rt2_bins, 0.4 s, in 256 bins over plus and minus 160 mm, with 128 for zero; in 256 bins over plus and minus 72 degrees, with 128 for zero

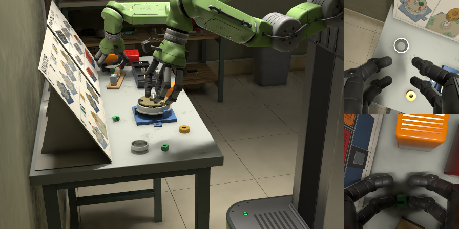R 656 -365 8, 8 -33 -94, -97 -25 0, 21, tips 18 -18 131, 18 18 131, -18 18 131, -18 -18 131. L 571 309 142, 32 11 -94, 33 -95 0, 30, tips 18 23 147, 18 -23 147, -18 -24 147, -18 23 147. Base. Camera 748 1464 605, -17 -90 -40, -98 19 -1

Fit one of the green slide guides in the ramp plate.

0 128 128 128 128 128 128 235 128 133 128 128 124 128 128 123 128 128 133 128 128 128 128 128 128 128 194 128 128 128 128 128 128 128 128 128 128 128 128 128 128 128
